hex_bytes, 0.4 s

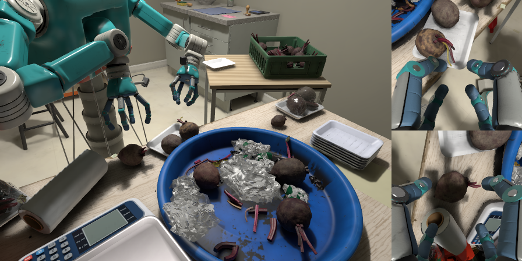R -188 367 567, 17 91 -38, 9 -40 -91, 85, tips 0 -49 123, 49 0 123, 0 49 123, -49 0 123. L -47 389 748, -22 68 -70, -82 -52 -25, 39, tips 0 27 123, 26 0 123, 0 -26 123, -26 0 123. Camera 1203, 0 57 82, 100 0 0

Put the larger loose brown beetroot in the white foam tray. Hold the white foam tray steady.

77A80F9DE88A9357A355A8008008008008008008008008008008008007A575D9A5800800800B6580080A81482A80081E8007D681E7D180081E
